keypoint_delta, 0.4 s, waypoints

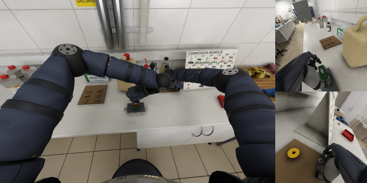R 307 554 552, -1 99 17, 100 0 8, 14, tips 17 27 106, 17 68 108, 7 43 74, -10 41 65, -21 39 59. L -16 414 356, -3 92 39, 100 0 9, 39, tips 15 -9 124, 15 -84 125, 7 -44 74, -10 -40 66, -21 -39 60. Base. Camera 562, 0 73 68, 100 0 0

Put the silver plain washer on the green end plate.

R500497501500500501500500501t500500500i500500500m500500500r500500501l500500500 L500500500496500500505500501t499499500i500500501m500500500r500500501l500500500 B500500500
